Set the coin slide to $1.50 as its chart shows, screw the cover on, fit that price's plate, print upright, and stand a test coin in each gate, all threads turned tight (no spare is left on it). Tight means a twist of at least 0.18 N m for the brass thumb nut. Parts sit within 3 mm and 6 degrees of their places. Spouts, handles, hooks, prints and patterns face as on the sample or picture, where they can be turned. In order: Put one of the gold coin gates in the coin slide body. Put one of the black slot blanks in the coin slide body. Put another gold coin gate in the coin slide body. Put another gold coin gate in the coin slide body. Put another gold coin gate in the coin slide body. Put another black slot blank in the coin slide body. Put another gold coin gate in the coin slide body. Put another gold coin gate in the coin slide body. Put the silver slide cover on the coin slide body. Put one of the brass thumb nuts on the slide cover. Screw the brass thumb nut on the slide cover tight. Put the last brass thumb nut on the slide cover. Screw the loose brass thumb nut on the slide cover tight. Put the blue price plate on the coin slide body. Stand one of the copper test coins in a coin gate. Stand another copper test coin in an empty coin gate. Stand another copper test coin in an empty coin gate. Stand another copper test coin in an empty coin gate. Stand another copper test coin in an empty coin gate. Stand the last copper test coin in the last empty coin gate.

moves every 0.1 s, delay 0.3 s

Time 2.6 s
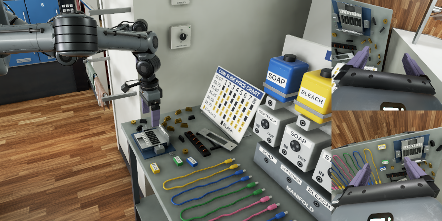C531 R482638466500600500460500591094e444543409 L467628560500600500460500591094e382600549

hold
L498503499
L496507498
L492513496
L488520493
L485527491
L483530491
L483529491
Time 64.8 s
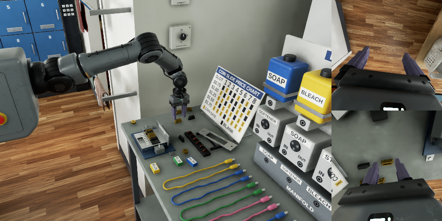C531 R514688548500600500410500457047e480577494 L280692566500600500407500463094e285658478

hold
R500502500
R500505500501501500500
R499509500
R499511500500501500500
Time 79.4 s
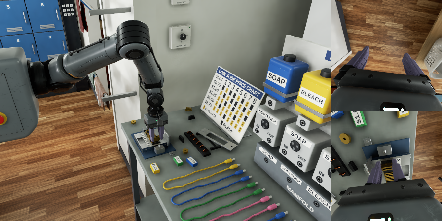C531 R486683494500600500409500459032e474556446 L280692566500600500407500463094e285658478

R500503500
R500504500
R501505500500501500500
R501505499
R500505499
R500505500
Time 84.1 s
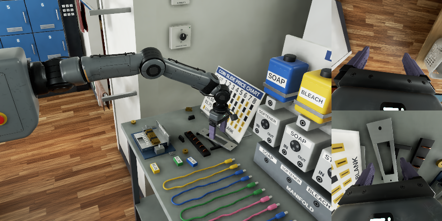C531 R559688508500600500428500431073e483589488 L280692566500600500407500463094e285658478

R500510500
R500513500
R500512500
R500509500500499500460
R500506500500499500460
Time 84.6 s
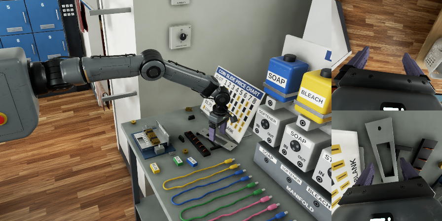C531 R558692508500600500428500431073e483592488 L280692566500600500407500463094e285658478

R500503500500500500460
hold
R500500500500500500460
R500500500500500500490
R500500500500500500490
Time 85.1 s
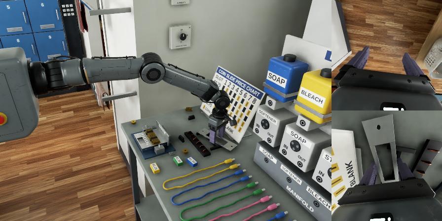C531 R558695508500600500428500430056e483594489 L280692566500600500407500463094e285658478

R500500500500500500490
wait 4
R500497500
R499493500
R494486499500502500500
R487481499
R476480499500503500500e501466479
R464483501500505500500
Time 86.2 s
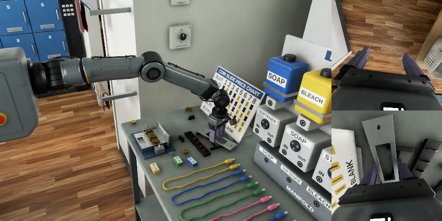C531 R557692508500600500427500431056e484590487 L280692566500600500407500463094e285658478

R456485501500505501500
R453487500501505501500
R452488500501506501500
R451488500500507501500
R451489500500506501500
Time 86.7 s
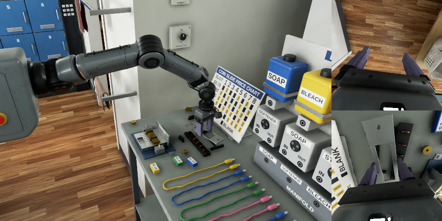C531 R537683508501600500422500437056e483571472 L280692566500600500407500463094e285658478

R452489500501506501500
R452491499501506501500
R452494500500506501500
R452496500500506501500
R452498500500506501500
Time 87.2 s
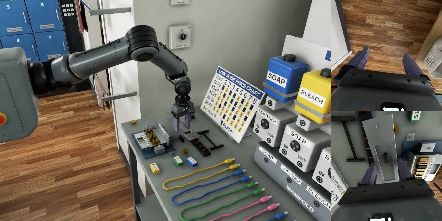C531 R511676507501600500416501446056e478561456 L280692566500600500407500463094e285658478

R455503499500506501500
R460509499500506500500e502506494
R470514500500505500500
R482518500500503501500
R492515500
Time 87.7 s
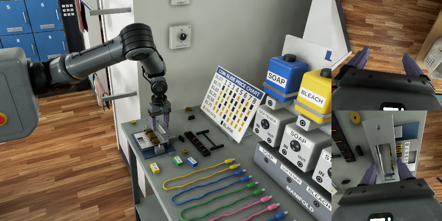C531 R484678506501600500409501457056e477560450 L280692566500600500407500463094e285658478

R499508500500501500500
R501503500
hold
hold
hold
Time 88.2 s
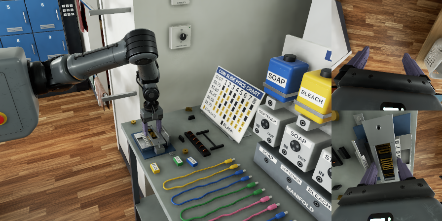C531 R481684506500600500408500460056e479563452 L280692566500600500407500463094e285658478

R500500501
R500502501500499500500
R500504500
R500504500
R500504500
R500504500
R500504500
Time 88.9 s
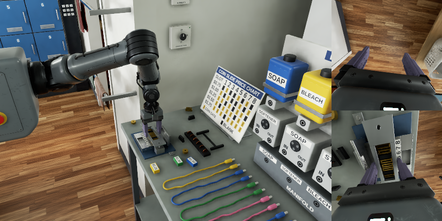C531 R481685506500600500409500459056e479564453 L280692566500600500407500463094e285658478

R500504500
R500504500
R501505500
R501504500
R500503500
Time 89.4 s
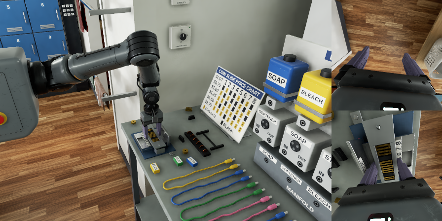C531 R481688506500600500409500459056e480565455 L280692566500600500407500463094e285658478

R499502500
hold
R500499500
hold
hold
hold
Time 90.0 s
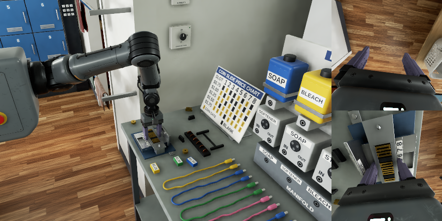C531 R481690506500600500409500459056e480566455 L280692566500600500407500463094e285658478

hold
hold
R500500500500500500510
R500500500500500500507
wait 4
R500498500
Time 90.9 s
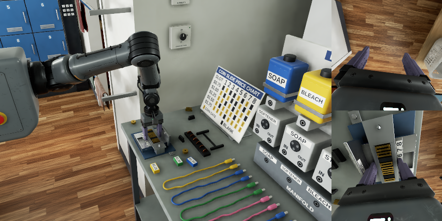C531 R481690506500600500409500459063e480566455 L280692566500600500407500463094e285658478

R500495500
R500489500500499500500
R500479500500497500500
R502471499500494500478
R505468497500489500500
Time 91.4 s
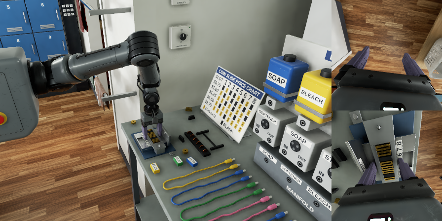C531 R481687506500600500409500458063e479564454 L280692566500600500407500463094e285658478

R512472494500485500500
R521482489500483500500
R528492485500483500500
R533498482500483500500
R534503482500483500500e499500497
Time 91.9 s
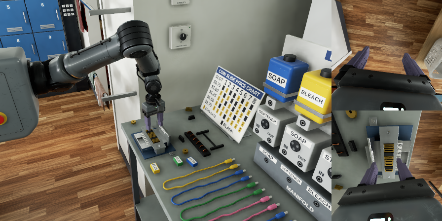C531 R486672504500600500421500439041e474555448 L280692566500600500407500463094e285658478

R533509482500483500500
R532514483500483500500
R532517483500483499500
R530520483500483500500
R529522484500483500500
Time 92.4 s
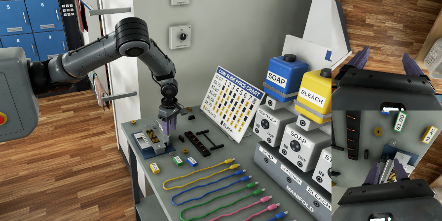C531 R504676494500600500445500417041e474555448 L280692566500600500407500463094e285658478

R523521488500485499500
R515519492500490499500
R508515496500494500500
R503509499
R500504500
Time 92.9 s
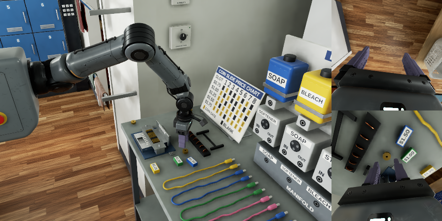C531 R518687486500600500470500404041e478561453 L280692566500600500407500463094e285658478

hold
hold
hold
R500502500
R500506500
R500510500
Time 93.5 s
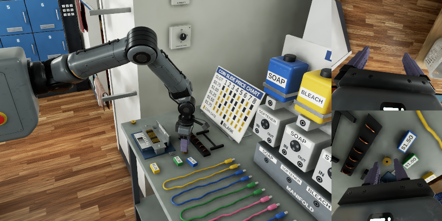C531 R519689486500600500473500404041e479563454 L280692566500600500407500463094e285658478

R500512500
R499511500
R499509500500500499460
R500505500
R500503500
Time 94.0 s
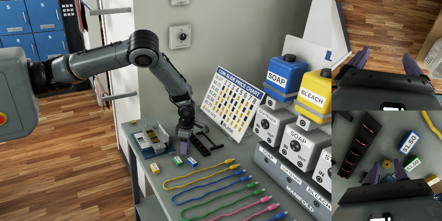C531 R519695486500600500473500404041e480566456 L280692566500600500407500463094e285658478

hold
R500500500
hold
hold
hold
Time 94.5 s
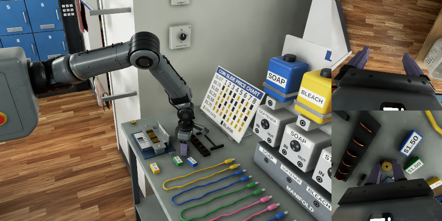C531 R519696486501600500473500404026e481567456 L280692566500600500407500463094e285658478

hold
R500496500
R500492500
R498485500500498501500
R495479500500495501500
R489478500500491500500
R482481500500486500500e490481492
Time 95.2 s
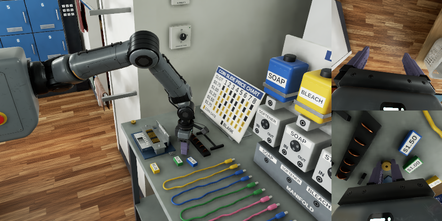C531 R519694486501600500473500404026e480564455 L280692566500600500407500463094e285658478

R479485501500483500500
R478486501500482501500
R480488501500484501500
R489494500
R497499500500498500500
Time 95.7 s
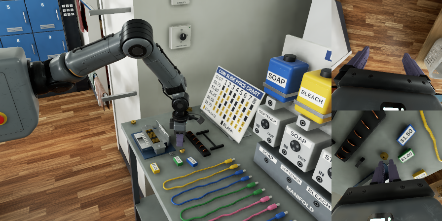C531 R510683486501600500497500400001e474553452 L280692566500600500407500463094e285658478

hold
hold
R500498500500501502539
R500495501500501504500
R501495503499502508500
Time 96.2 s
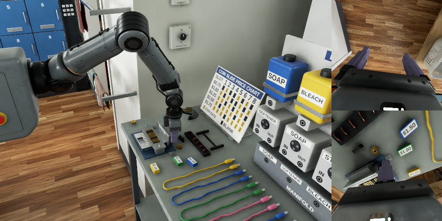C531 R506681487500600500508500400000e473551452 L280692566500600500407500463094e285658478

R503497505499503512500
R505502508500504514500
R506508509500504516500
R506512510500504516500
R507513511500504515500
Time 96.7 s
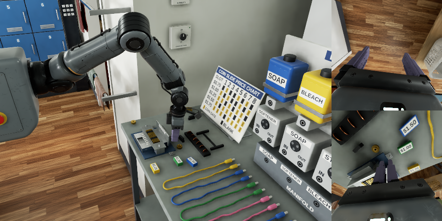C531 R507679489483598500503500400032e476555456 L280692566500600500407500463094e285658478

R507514510500504515500
R507513510500504515500
R505512508501503513500
R503511506501502509500
R502507503500502505500
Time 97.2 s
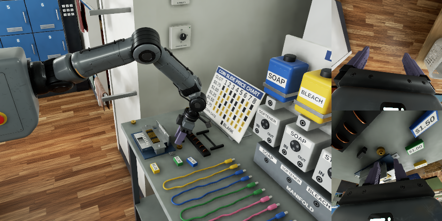C531 R511686494456590502496500400039e483572470 L280692566500600500407500463094e285658478

R501504501500501502500
hold
hold
hold
R500502500
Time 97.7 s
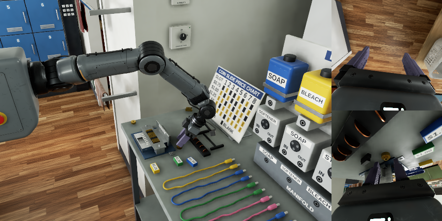C531 R512690496445584504493500400039e485580474 L280692566500600500407500463094e285658478

R500505500
R500508500
R499510500
R499510501
R500508500
R501504500
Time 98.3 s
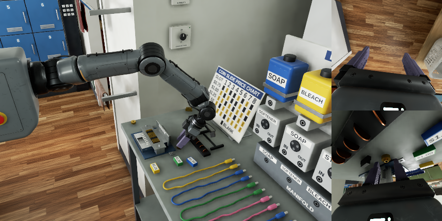C531 R512692496446584504493500400039e485582474 L280692566500600500407500463094e285658478

hold
R500500500
R500500499500500500461
R500501499
hold
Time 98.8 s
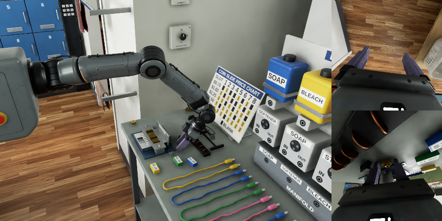C531 R512695496446584504493500400039e485584475 L280692566500600500407500463094e285658478

hold
hold
hold
hold
hold
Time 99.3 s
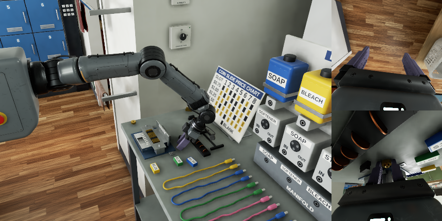C531 R512695496446584504493500400026e485584475 L280692566500600500407500463094e285658478

R499498500500500499500
R499494500500500498500
R500487501500500495500
R501482502499500491500
R502480505499500487500
R502481510499500485500
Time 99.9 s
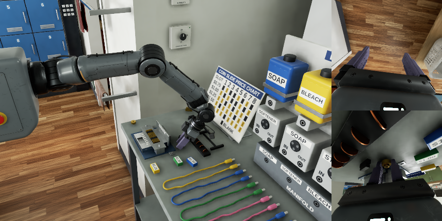C531 R512693496449586504493500400026e485579472 L280692566500600500407500463094e285658478

R503486517498500483500
R505491523498500482500
R505495525499500483500
R505497525499500483500
R506498526499500482500
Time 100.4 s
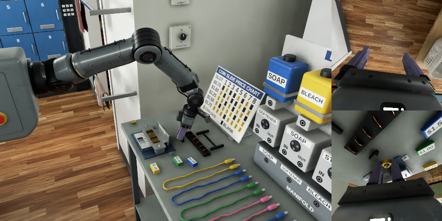C531 R513684504477597501493500400026e481565467 L280692566500600500407500463094e285658478

R506500527499500482500e500500508
R506501526498500482500e501503512
R506501526498500482500e502506516
R506502526499500482500e502507519
R506503525499500482500
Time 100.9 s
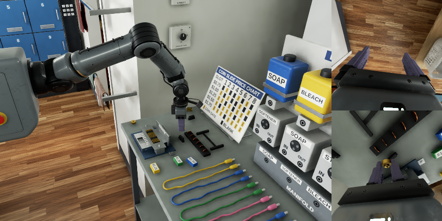C531 R517683519515599499493500400026e480563471 L280692566500600500407500463094e285658478

R505505523498500482500
R505506522498500482500
R506507522499500482500
R506508521499500482500
R505508519498500482500
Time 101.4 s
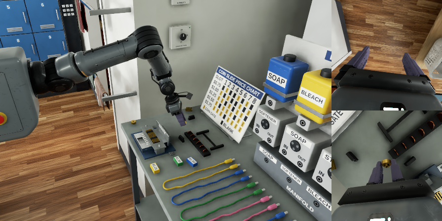C531 R519685532544590496493499400026e481570483 L280692566500600500407500463094e285658478

R504509517498500482500
R503510513499500483500
R502510509499500485500
R501507505499499489500
R500504503500499494500
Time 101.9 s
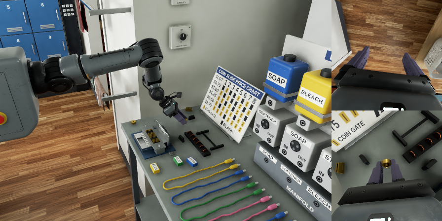C531 R522690542571570494492500400026e480586498 L280692566500600500407500463094e285658478

R501501501500500498500
hold
hold
hold
R500501500
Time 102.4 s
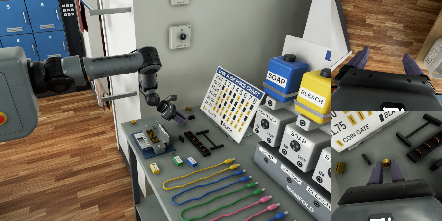C531 R522692543579562494493500400026e479592502 L280692566500600500407500463094e285658478

R500503500
R500505500
R500505500
R500503500
R500502500
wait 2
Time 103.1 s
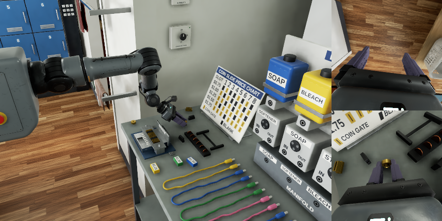C531 R522694543578562494493500400026e479593502 L280692566500600500407500463094e285658478

R500500500
hold
hold
hold
R500500500500500500516
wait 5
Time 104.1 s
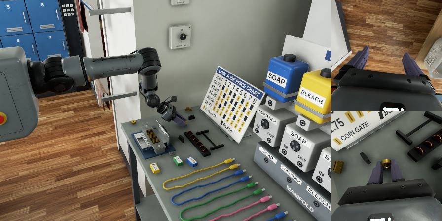C531 R522694543579562494493500400040e479593502 L280692566500600500407500463094e285658478

hold
hold
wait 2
Re501504497 Le499500500
hold
hold
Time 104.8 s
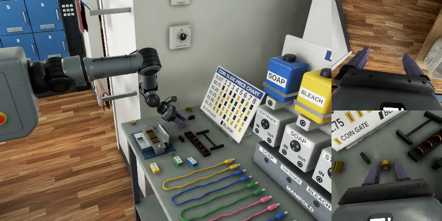C531 R522695543579562494493500400042e479593502 L280692566500600500407500463094e285658478

hold
R500500499500500502500
R500500500501500505500e504496490 Le500500500
R501500500501500510500
R500500500501500515500
